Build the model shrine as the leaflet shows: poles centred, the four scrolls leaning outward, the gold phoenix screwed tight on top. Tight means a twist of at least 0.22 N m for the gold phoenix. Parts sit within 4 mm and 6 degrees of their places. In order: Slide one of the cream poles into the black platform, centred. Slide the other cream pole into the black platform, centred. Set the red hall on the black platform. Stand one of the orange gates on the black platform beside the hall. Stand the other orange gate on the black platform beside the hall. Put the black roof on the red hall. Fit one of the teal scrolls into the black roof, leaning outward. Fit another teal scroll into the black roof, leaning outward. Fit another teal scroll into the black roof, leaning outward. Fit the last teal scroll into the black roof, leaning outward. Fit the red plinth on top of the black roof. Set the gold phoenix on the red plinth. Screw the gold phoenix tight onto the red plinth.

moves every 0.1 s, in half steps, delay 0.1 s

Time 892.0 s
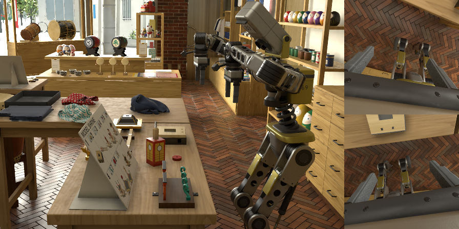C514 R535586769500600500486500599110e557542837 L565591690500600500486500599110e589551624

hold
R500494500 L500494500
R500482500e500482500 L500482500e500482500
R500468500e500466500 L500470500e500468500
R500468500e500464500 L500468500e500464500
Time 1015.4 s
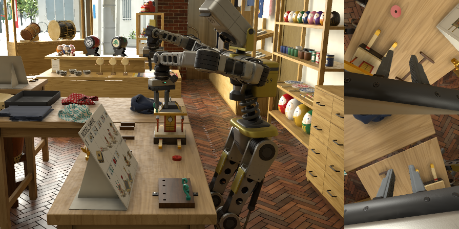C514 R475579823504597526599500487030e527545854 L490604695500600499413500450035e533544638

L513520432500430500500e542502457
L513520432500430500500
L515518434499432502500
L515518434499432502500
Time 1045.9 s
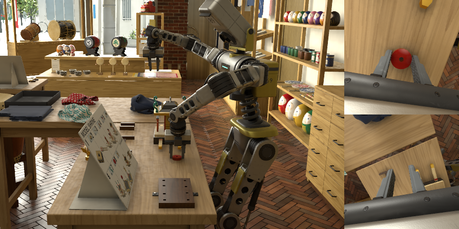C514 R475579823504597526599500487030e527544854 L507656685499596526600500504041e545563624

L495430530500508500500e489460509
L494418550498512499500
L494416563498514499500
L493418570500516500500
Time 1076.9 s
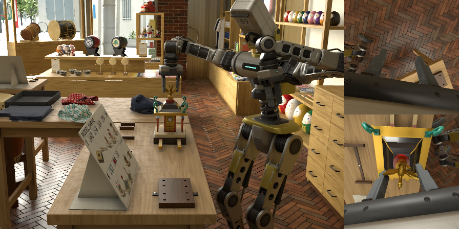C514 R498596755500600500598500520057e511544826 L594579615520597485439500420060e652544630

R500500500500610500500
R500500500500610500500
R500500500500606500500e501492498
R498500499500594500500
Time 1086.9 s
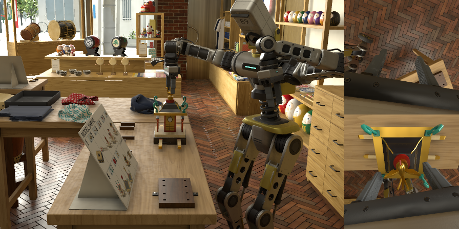C514 R499596755500600500460500592084e511547826 L594579615520597485439500420060e652544630

R500500500500458500500
hold
R500500500500498500500
hold
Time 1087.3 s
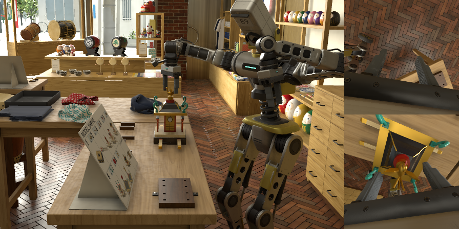C514 R499596755500600500444500583084e510547826 L594579615520597485439500420060e652544630

hold
R500500500500528500473
R500500500500560500500
R499500502500584500500e503490500
R499500502500596500500
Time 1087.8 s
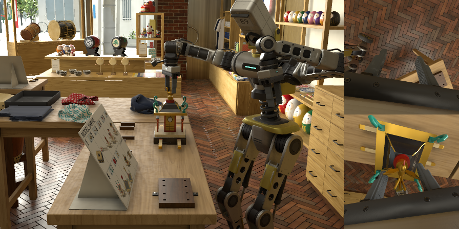C514 R499596755500600500462500592057e510548826 L594579615520597485439500420060e652544630

R500500500500604500500
R500500500500606500500
R500500500500606500500e503488500
R500500500500606500500
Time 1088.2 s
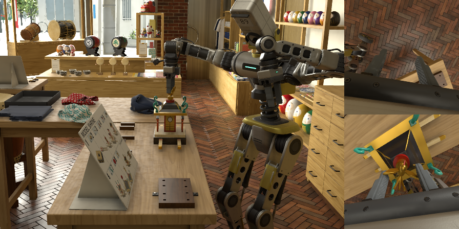C514 R499596755500600500534500594057e511546826 L594579615520597485439500420060e652544630

R500498500500606500500
R500500500500606500500
R500500500500606500500
R500500500500604500500e503490500
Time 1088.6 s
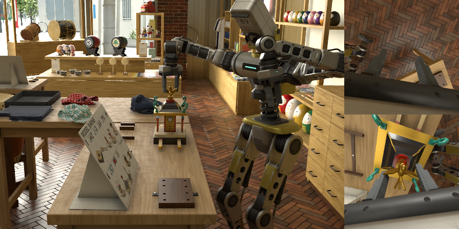C514 R498596755500600500594500534057e511545826 L594579615520597485439500420060e652544630

R500500500500604500500
R500500500500606500500
R500500500500606500500
R500500500500604500500
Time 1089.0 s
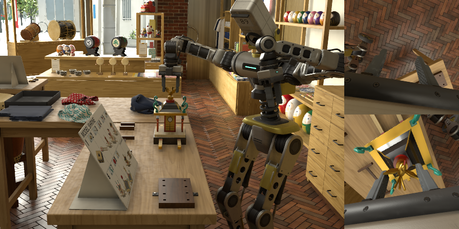C514 R499596755500600500591500458057e512543826 L594579615520597485439500420060e652544630

R498500499500590500500e503490500
R498500499500568500527
R500500500500514500500
R500500500500458500500
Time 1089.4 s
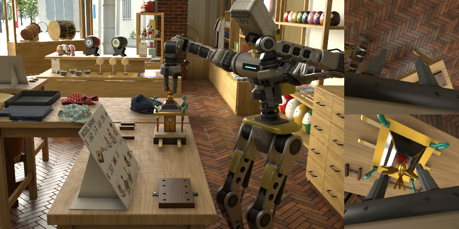C514 R498596755500600500554500416084e512542826 L594579615520597485439500420060e652544630

R500500500500418500500
R500500500500398500500e499504502
R500500500500392500500
R500500500500392500500
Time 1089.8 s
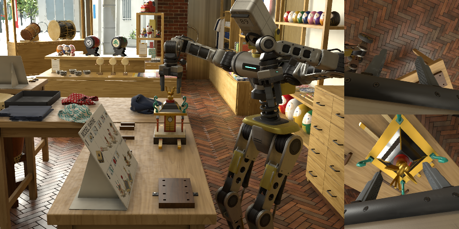C514 R498596755500600500588500453084e512543826 L594579615520597485439500420060e652544630

R500500500500392500500
R500500500500390500500e500502500
R502500501500390500500
R500498500500392500500
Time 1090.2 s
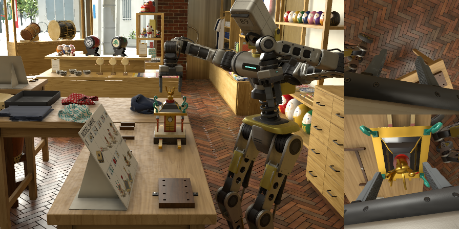C514 R498596755500600500591500541084e511545826 L594579615520597485439500420060e652544630

R499500502500392500500
R500500500500392500500e498504499
R500502500500390500500
R500500500500390500500
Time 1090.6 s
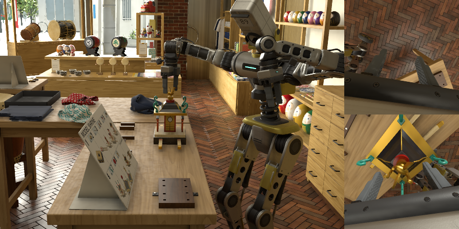C514 R498596755500600500534500594084e511546826 L594579615520597485439500420060e652544630

R500500500500392500500e500500500
R500500500500394500500
R500500500500406500500
R500500500500430500473
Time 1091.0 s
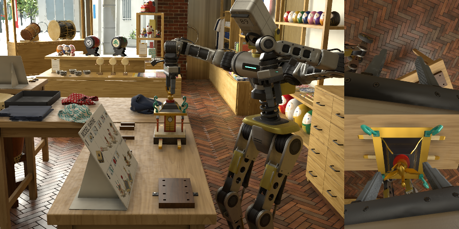C514 R499596755500600500458500591084e511547826 L594579615520597485439500420060e652544630

R500500500500486500500
R500500500500542500500
R500500500500582500500
R500500500500602500500e501492498
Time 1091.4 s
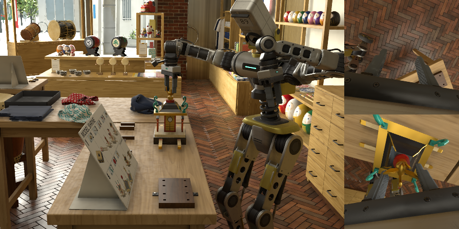C514 R499596755500600500459500591057e510547826 L594579615520597485439500420060e652544630

R500500500500608500500
R500500500500608500500
R498500499500608500500e503488500
R498500499500608500500
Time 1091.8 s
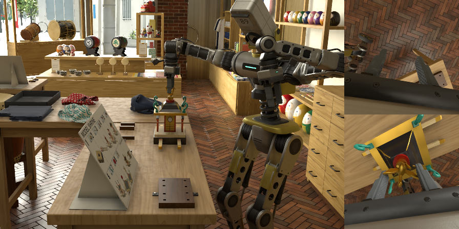C514 R499596755500600500536500593057e511546826 L594579615520597485439500420060e652544630

R500500500500608500500
R500500500500610500500
R500500500500610500500
R500500500500608500500e503490500
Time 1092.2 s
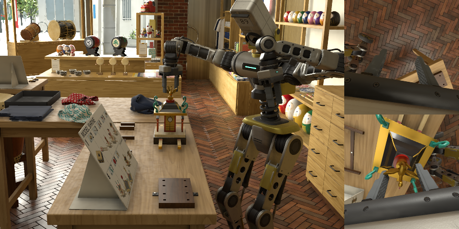C514 R498596755500600500592500539057e511545826 L594579615520597485439500420060e652544630

R500500500500608500500
R500500500500606500500
R500500500500594500500
R500500500500574500500
